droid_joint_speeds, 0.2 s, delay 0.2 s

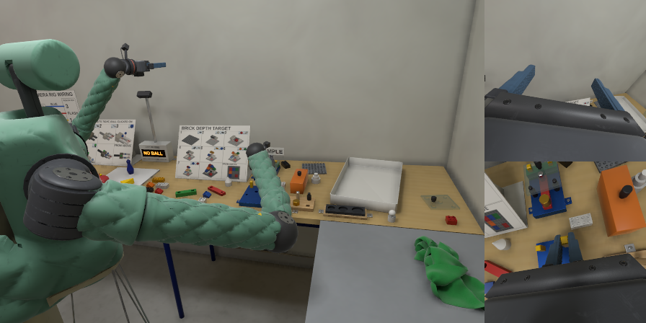R joints 63 11 -73 85 -137 60 29, 875 238 109, 48 45 -75, 68 -73 0, 13. L joints -6 68 51 137 -140 76 39, 548 635 627, 92 37 -7, 37 -93 -2, 110. Torso joints 704. Base. Camera 134 -950 767, 43 82 -39, 87 -49 -9

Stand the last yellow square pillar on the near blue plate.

[-0.06, -0.01, -0.02, -0.05, -0.05, -0.07, -0.01, 1.00, 0.00, 0.00, 0.00, 0.00, 0.00, 0.00, 0.00, 0.00, 0.000, 0.000, 0.000, 0.00]
